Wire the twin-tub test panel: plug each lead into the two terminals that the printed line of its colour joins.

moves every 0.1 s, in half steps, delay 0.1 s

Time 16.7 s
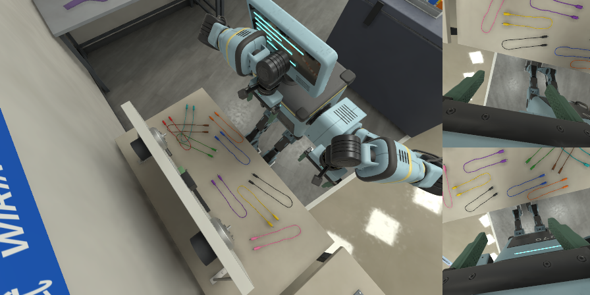C568 R536665353500600500442500581110e494631414 L584682297501600500441500581110e657648287

hold
hold
hold
hold
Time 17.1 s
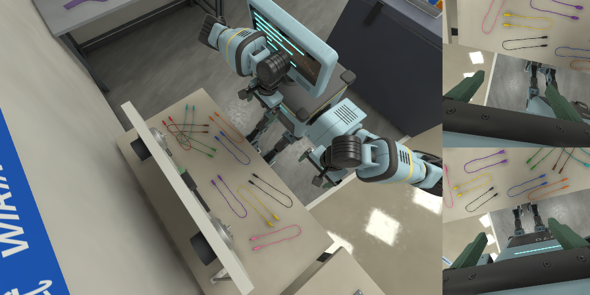C568 R536664353500600500442500581110e494631413 L584682297501600500441500581110e657648287

hold
hold
hold
R505502503502504493500 L494504515511488504500
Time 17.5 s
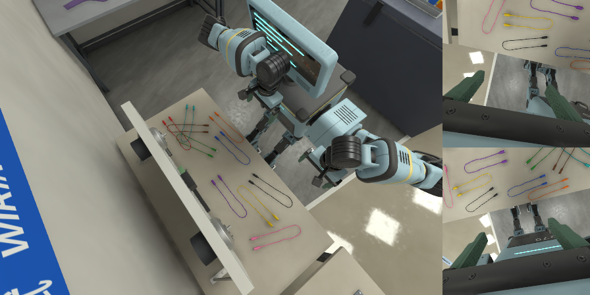C568 R536665353500600500442500581110e494631413 L584682297501600500441500581110e657648287

R509504505504508483493 L487508531525474508493
R516504507507512474500 L478508546539458510500
R522502511507516468492 L472502557550446508490
R523498512509518464500 L469494559555442504500
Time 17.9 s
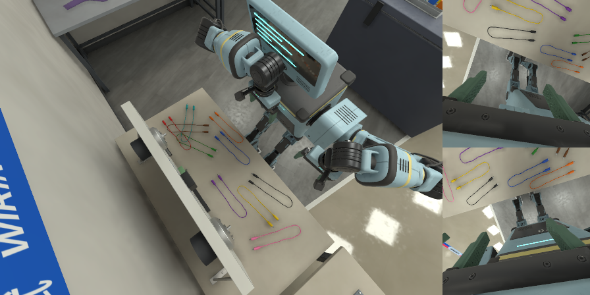C568 R539665354515599503448505585097e491633413 L580684305492597521424481562097e658651285

R524494511510520461493 L466486559558440502494
R525490508511520463500e473522512 L466478553559442496500
R524486507512522464494 L466470546561444492493
R522482505512522464500 L465462539562446491500
